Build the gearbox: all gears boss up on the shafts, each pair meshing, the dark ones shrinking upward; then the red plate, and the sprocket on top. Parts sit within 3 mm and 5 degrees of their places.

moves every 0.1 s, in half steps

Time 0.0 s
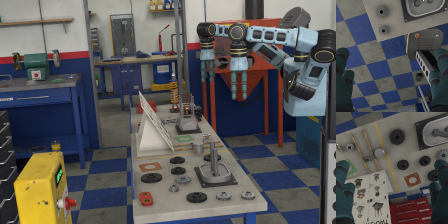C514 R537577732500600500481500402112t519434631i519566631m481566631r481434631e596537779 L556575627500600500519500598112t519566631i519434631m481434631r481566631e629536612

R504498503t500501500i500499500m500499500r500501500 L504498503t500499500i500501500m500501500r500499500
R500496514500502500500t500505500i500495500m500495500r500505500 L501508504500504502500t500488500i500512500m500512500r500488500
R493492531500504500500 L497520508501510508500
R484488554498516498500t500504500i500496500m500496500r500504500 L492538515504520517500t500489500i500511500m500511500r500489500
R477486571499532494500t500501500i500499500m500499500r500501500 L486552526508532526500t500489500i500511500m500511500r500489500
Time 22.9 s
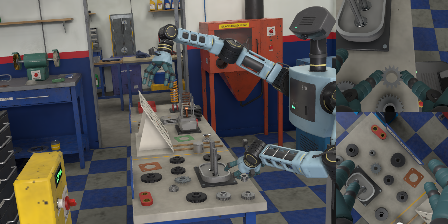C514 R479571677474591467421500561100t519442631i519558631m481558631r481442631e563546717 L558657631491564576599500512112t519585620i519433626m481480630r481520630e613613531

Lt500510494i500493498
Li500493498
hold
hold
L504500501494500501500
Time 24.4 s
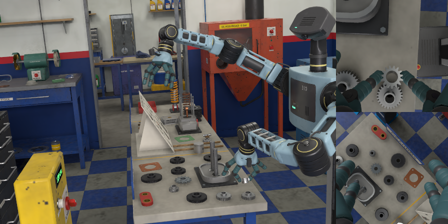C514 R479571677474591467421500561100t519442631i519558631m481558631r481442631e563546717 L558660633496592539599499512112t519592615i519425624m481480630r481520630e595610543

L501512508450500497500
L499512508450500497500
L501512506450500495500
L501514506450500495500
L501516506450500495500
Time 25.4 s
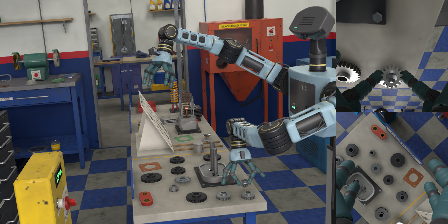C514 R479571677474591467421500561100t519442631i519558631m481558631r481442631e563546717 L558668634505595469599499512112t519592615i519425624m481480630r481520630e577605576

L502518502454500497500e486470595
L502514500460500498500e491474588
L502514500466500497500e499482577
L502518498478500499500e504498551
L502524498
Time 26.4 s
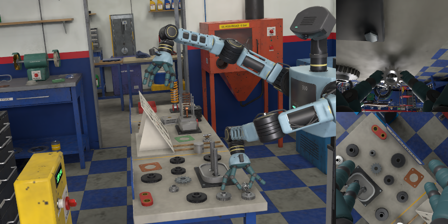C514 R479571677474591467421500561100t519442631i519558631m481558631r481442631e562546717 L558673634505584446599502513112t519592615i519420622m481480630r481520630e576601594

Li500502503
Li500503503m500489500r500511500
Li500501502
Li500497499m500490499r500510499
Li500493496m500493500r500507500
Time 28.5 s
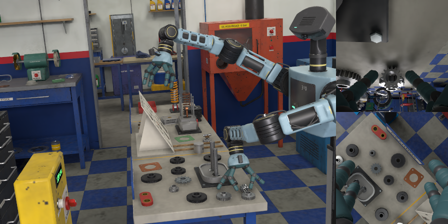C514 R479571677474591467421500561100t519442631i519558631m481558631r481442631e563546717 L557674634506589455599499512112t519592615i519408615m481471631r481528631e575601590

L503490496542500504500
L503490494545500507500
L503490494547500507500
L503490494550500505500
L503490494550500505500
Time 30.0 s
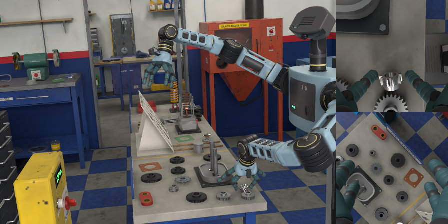C514 R479571677474591467421500561100t519442631i519558631m481558631r481442631e563546717 L557669633495586551599499512112t519592615i519408615m481471631r481528631e596606540

L502496488549498507500
L504496488550500505500
L502498488550500505500
L502500488548500505500
L500500490547498507500
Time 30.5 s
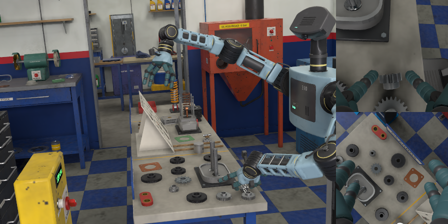C514 R479571677474591467421500561100t519442631i519558631m481558631r481442631e563546717 L558668631492563577599498511112t519592615i519408615m481471631r481528631e608611533

L501500490545498507500
L501500490541498508500
L501500492535498507500e554558514
L502498498529500506500e557570527
L502500498522500503500e559574535
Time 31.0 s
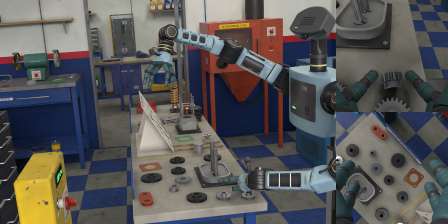C514 R479571677474591467421500561100t519442631i519558631m481558631r481442631e563546717 L558667630490541591599500511112t519592615i519408615m481471631r481528631e619621533

L503500496
hold
hold
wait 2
L502500500
Lm500509501r500492502
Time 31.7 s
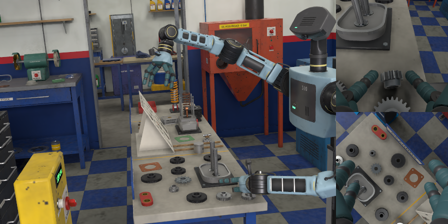C514 R479571677474591467421500561100t519442631i519558631m481558631r481442631e563546717 L558668630489538592599499512112t519592615i519408615m481471631r481528631e624627536

Lm500517496r500483496
Lm500517496r500483496
Lm500516495r500484495
Lm500516494r500484494
hold
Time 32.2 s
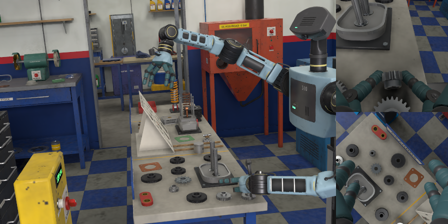C514 R479571677474591467421500561100t519442631i519558631m481558631r481442631e563546717 L558668630489538592599499512112t519592615i519408615m481480630r481520630e624627536

hold
hold
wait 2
L502492500498500500500
L502484500494498499500
L502480502484500498500
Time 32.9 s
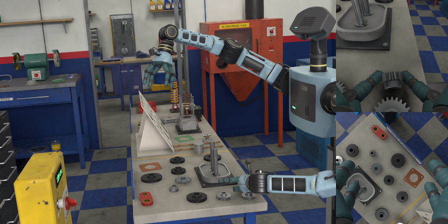C514 R479571677474591467421500561100t519442631i519558631m481558631r481442631e563546717 L558667630489538592599499512112t519592615i519408615m481480630r481520630e624626536

L501482506474500498500
L501484508464500497500
L500486510456500495500e454470495
L500486510452500495500
L500488510450500495500
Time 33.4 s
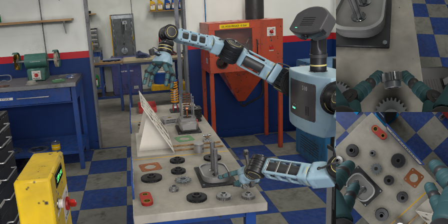C514 R479571677474591467421500561100t519442631i519558631m481558631r481442631e563546717 L558664631491560580599500512112t519592615i519408615m481480630r481520630e617620534

L500490510448500494500
L500492510448500494500
L499494510446498494500
L499496510448498494500
L499498508448498494500
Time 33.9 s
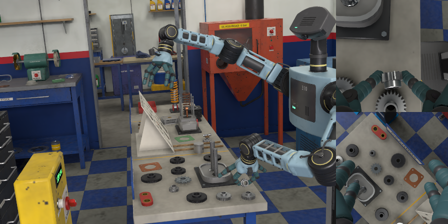C514 R479571677474591467421500561100t519442631i519558631m481558631r481442631e563546717 L558664633494584553599499512112t519592615i519408615m481480630r481520630e604617540

L499502508448500494500
L501504508448500494500
L501508508446500494500
L501510508448500494500
L501512508448500494500
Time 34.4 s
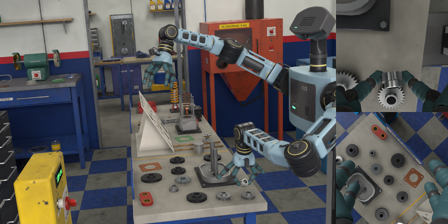C514 R479571677474591467421500561100t519442631i519558631m481558631r481442631e563546717 L557666633498598520599499512112t519592615i519408615m481480630r481520630e590614553

L501514508448500494500
L501516506448500494500
L501520506448500494500
L503520505450502495500
L503518505456502495500
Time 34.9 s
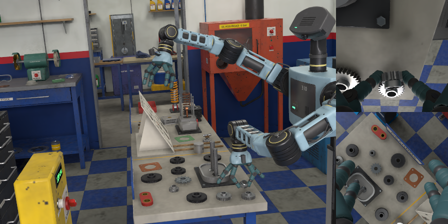C514 R479571677474591467421500561100t519442631i519558631m481558631r481442631e563546717 L557670634503599484599499512112t519592615i519408615m481480630r481520630e581611570

L502518502462500496500e479480572
L502520500474500498500e484482554
L502520500484500500500
L502516498
hold
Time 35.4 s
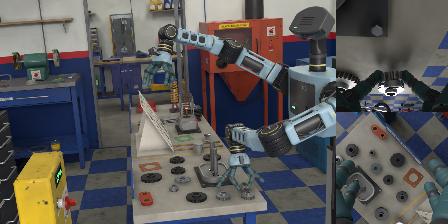C514 R479571677474591467421500561100t519442631i519558631m481558631r481442631e563546717 L557674634505594466599500512112t519592615i519408615m481480630r481520630e578609581

hold
hold
Lm500495500r500505500
Lm500489500r500511500
hold
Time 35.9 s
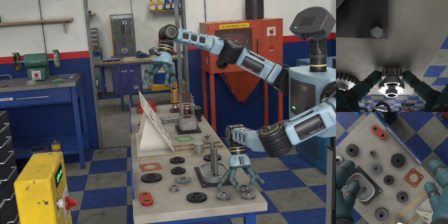C514 R479571677474591467421500561100t519442631i519558631m481558631r481442631e563546717 L557674634504594466599500512112t519592615i519408615m481475630r481525630e578609581

Lm500489499r500511499
Lm500489499r500511499
Lm500490499r500508499
L502498498500500500500m500496500r500499500
Lm500504501r500494501
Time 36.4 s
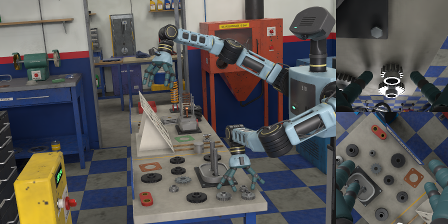C514 R479571677474591467421500561100t519442631i519558631m481558631r481442631e563546717 L557674634504594466599500512112t519592615i519408615m481463629r481535629e578609581

Lm500507502
Lm500507501r500495501
Lm500507501
Lm500509501
Lm500509501
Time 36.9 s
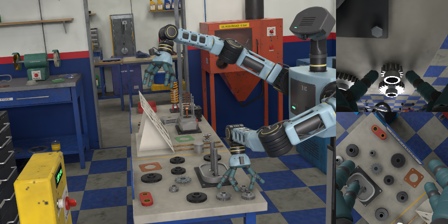C514 R479571677474591467421500561100t519442631i519558631m481558631r481442631e563546717 L557674634504594466599500512112t519592615i519408615m481473631r481529631e578609581

Lm500508501
L502492498502500500500t500471515i500538516m500495500r500502501
L502474498506500501500t500462516e492476487
L503452494514500500500e489462464
L504438488526500502500t500482503i500521504r500501500
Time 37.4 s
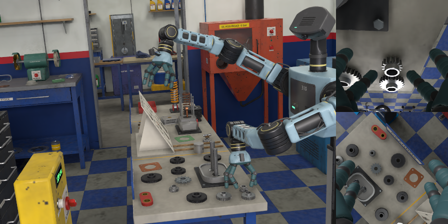C514 R479571678474591467421500561100t519442631i519558631m481558631r481442631e563546717 L557669634504595470599500512098t519556631i519442630m481470631r481530631e577606579

L505434482536500503500t500487500i500515501
L503440478542500504500t500488500i500513501
L504452474540498504500t500489500i500512500
L504468472534498503500t500488500i500512500
L506482477524500504500t500488500i500511500
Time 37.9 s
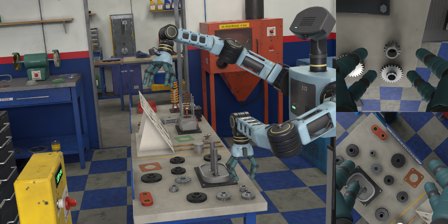C514 R479571677474591467421500561100t519442631i519558631m481558631r481442631e563546717 L558659630501600496599500512061t519538631i519461631m481469631r481531631e580602561

L504490484514500502500t500499500i500501500m500502500r500498500
Lt500493499i500513498m500513497r500487497
L502498498t500496500i500505500m500500499r500501500
Lt500496500m500497500r500503500
hold
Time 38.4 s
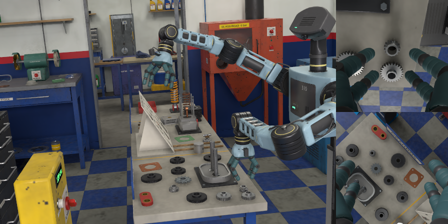C514 R479571677474591467421500561100t519442631i519558631m481558631r481442631e563546717 L558659629500600500599500512046t519531631i519469631m481472630r481528631e582602556

hold
hold
L502500498
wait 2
L502492500508500501500t500497500i500504500m500504500r500497500
L502486500518500503500t500493499i500511498m500511498r500490498
L502480500534502505500t500497499i500505499m500505499r500495499
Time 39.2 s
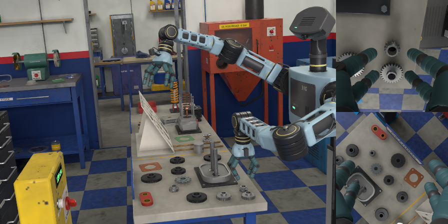C514 R479571677474591467421500561100t519442631i519558631m481558631r481442631e563546717 L558657630499600506599500512036t519527631i519474631m481475630r481525630e583602555

L502480500548502505500t500501500i500499500m500498500r500501500
L502484500558502507500m500495501
L502488498564502506500r500504501
L502492498566502508500
L500496500568502508500
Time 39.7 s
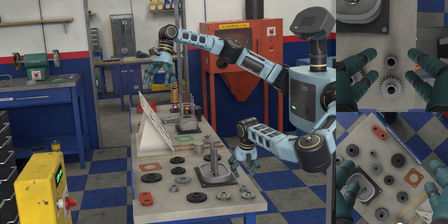C514 R479571677474591467421500561100t519442631i519558631m481558631r481442631e563546717 L558655631496589545599499510041t519529631i519472631m481472631r481528631e595606540

L500502500566502508500
L500506500564502508500
L500512498552502506500
L500512498538500506500
L500510498522500503500
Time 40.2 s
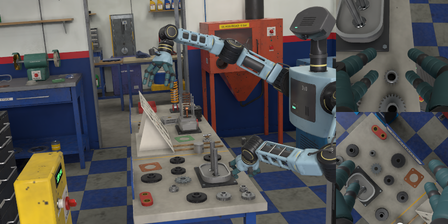C514 R479571677474591467421500561100t519442631i519558631m481558631r481442631e563546717 L557656631494567574600500509041t519529631i519471631m481472631r481529631e610612532

hold
hold
hold
hold
L502516502
L501532504
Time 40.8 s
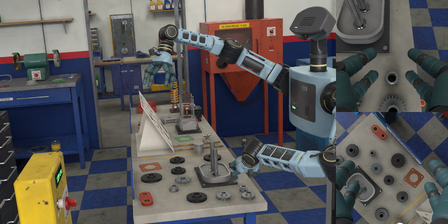C514 R479571677474591467421500561100t519442631i519558631m481558631r481442631e563546717 L557657631494565576600500508041t519529631i519471631m481472631r481529631e611613532

L501546504
L502550502
L502548500500498500500
L502540498
L504526501
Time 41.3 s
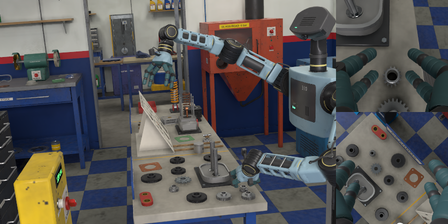C514 R479571677474591467421500561100t519442631i519558631m481558631r481442631e563546717 L557666632494564576600499509041t519529631i519471631m481472631r481529631e612617534

L502512500
hold
hold
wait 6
Lm500509501r500491501
Lm500517496r500483496
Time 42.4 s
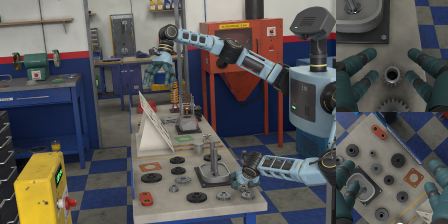C514 R479571677474591467421500561100t519442631i519558631m481558631r481442631e563546717 L557668632493565576600500509041t519529631i519471631m481473631r481527631e612617534

Lm500517495r500483495
Lm500516494r500484494
Lm500516494r500484494
Lm500516494r500484494
hold
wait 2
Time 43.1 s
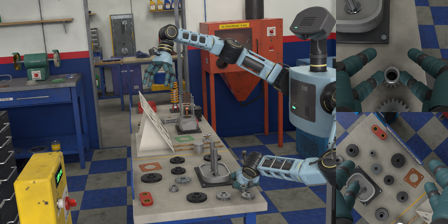C514 R479571677474591467421500561100t519442631i519558631m481558631r481442631e563546717 L557668632493564576600500509041t519529631i519471631m481482629r481518629e612617534

L502482500
L502462502
L499434504
L497410508502502500500
L490392513
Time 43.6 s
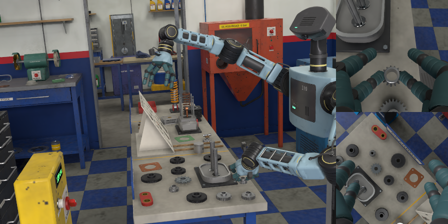C514 R479571677474591467421500561100t519442631i519558631m481558631r481442631e563546717 L557657633493564576600500509041t519529631i519471631m481482629r481517629e611615533

L485380522500504500500
L477376533500506500500
L471378544500508500500
L461384557500510500500
L453394568500510500500
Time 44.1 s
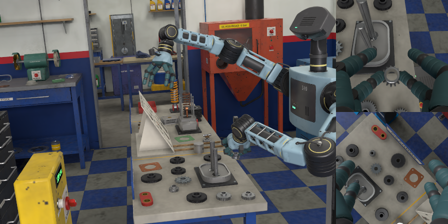C514 R479571677474591467421500561100t519442631i519558631m481558631r481442631e563546717 L551633640497565576600499504041t519529631i519471631m481482629r481517629e600609537

L443410580500512500500
L436430589502512500500
L434458591502512502500
L436486588502512502500
L451510571
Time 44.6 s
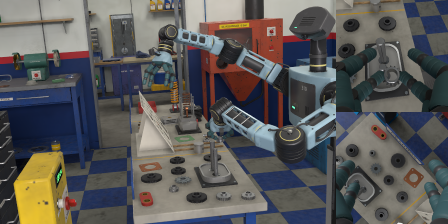C514 R479571677474591467421500561100t519442631i519558631m481558631r481442631e563546717 L538623658505564576600499495041t519529631i519471631m481482629r481517629e583604555

L466522552
L482520528500502502500
L492512511
hold
hold
hold
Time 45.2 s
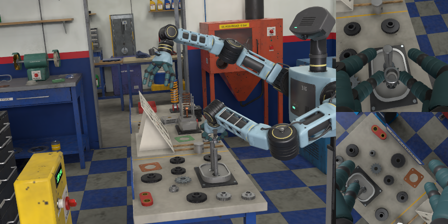C514 R479571677474591467421500561100t519442631i519558631m481558631r481442631e563546717 L534626663505564576600500493041t519529631i519471631m481482629r481517629e580604563

L502508500500496500500
L502518502500494500500
L502532502500494500500
L502542500
L502546498
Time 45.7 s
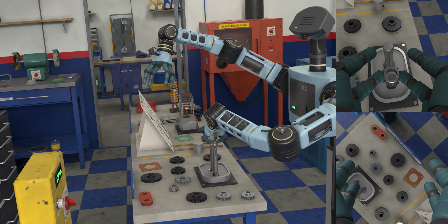C514 R479571677474591467421500561100t519442631i519558631m481558631r481442631e563546717 L534630664503564576600499496041t519529631i519471631m481482629r481517629e581606563

L502544498500498500500
L502552498
L502564498
L502578498
L502590498
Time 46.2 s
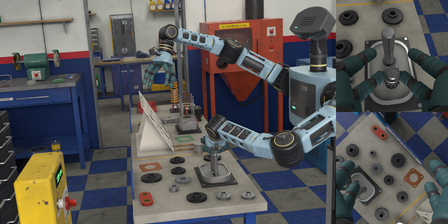C514 R479571677474591467421500561100t519442631i519558631m481558631r481442631e563546717 L534642664503564576600499497041t519529631i519471631m481483629r481518629e583611564

L502594500
L502590500
L502576498
L502558498
L502536498
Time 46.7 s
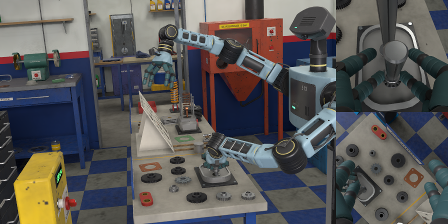C514 R479571677474591467421500561100t519442631i519558631m481558631r481442631e563546717 L534659664503564577600499497041t519529631i519471631m481483629r481518630e586618566

hold
hold
hold
hold
R500522498 Lm500511496r500488496
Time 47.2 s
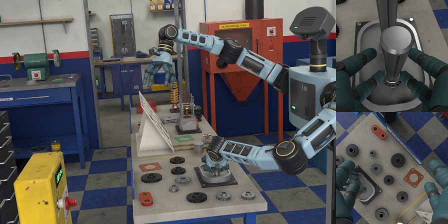C514 R479571677474591467421500561100t519442631i519558631m481558631r481442631e563546717 L534661664503564576600499497041t519529631i519471631m481483629r481518630e586619567

R497546495 L502500500m500504499r500496499
R491582495496500501500 Lt500501500i500499500m500499500r500501500
R486606496493502505500 L502498500t500504500i500496500m500497500r500503500
R481624495489502508500e497544550 L502496500t500505500i500494500m500495500r500505500
R477630494484504514500 L502490500t500502500i500497500
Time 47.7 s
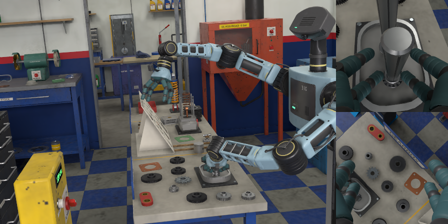C514 R475589676472589464421500562100t519442631i519558631m481558631r481442631e562552724 L534661664503565576600499497049t519533631i519468631m481479630r481522630e586619567

R473632492479506517500 L502472498m500492500r500508500
R471632492475506520500 L502446498m500491501r500508501
R469632491472506522500 L502412498m500492501r500507501
R469632491472506522500e492572527 L502384498
R471634492477508521500 L502364498r500503500
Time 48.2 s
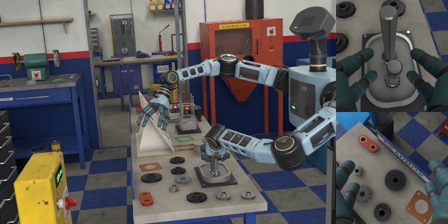C514 R468616675459577451424500565100t519442631i519558631m481558631r481442631e561564733 L534647664502565576600499497049t519532631i519467631m481470631r481531631e584614564

R475634492479506519500 L503358496m500498500r500502500
R479636493483506518500 L503372492500498500500
R482636495485506516500 L502398484498494500500
R486636498488504512500 L502426460494482501500
R490632499491504509500 L502450434488472500500e511456441
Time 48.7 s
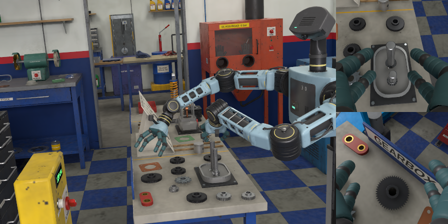C514 R463644673450567445426500567100t519442631i519558631m481558631r481442631e559581733 L534625660498566575600500503049t519532631i519467631m481468631r481532631e581604560

R496612497 L500464403482458497500
R500588498497502504500 L498474378476448496500
R502554498 L498480364475442492500
L497486356473440492500
L496492354473438488500
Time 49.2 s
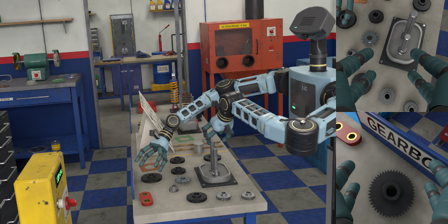C514 R463658673449565444426500568100t519442631i519558631m481558631r481442631e558593730 L532621638478576560594500535049t519532631i519467631m481468631r481532631e588594543

L494498353474438486500
L492504353474438484500
L492510353476440482500
R504498501 L492518361480448483500
L493524372484456485500
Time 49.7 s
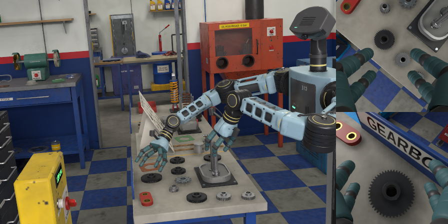C514 R463658673448565444426500568100t519442631i519558631m481558631r481442631e558594729 L530622605466588533569499572049t519532631i519467631m481468631r481532631e598589532

L496526394490470488500
R502498500 L498524419493482493500
L499516451
L500510476
L501504492498498500500
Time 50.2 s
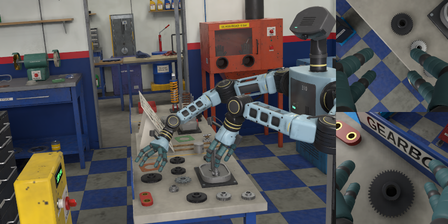C514 R463658673448565444426500568100t519442631i519558631m481558631r481442631e558594729 L529626592466590526561499579049t519532631i519467631m481468631r481532631e604589527

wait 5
R502496500
hold
hold
hold
R502514500500500502500
R504530501
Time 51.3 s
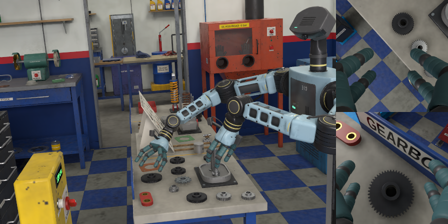C514 R463658673448564444426500568100t519442631i519558631m481558631r481442631e558594729 L529626592466591526560500580049t519532631i519467631m481468631r481532631e604589527

R504546499
R504550501
R504548501
R504540501
R502526498
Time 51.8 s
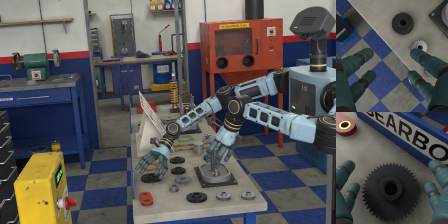C514 R463668673448564444426500568100t519442631i519558631m481558631r481442631e559601726 L529626592466591526560500580049t519532631i519467631m481468631r481532631e604589527

R502512500
hold
hold
hold
Rt500511500i500489500m500489500r500511500
hold
